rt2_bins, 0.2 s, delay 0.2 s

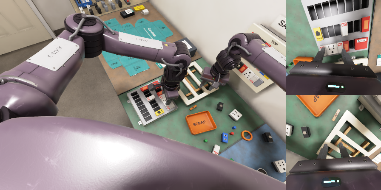R 567 -187 94, 0 1 -100, 7 100 1, 38. L 446 -1 89, 0 0 -100, 87 49 0, 56. Base. Camera 118 18 714, 44 14 -89, 30 -95 0

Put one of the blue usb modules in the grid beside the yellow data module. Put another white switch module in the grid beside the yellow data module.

0 128 128 128 128 128 128 168 128 128 128 128 128 128 126 127 115 113
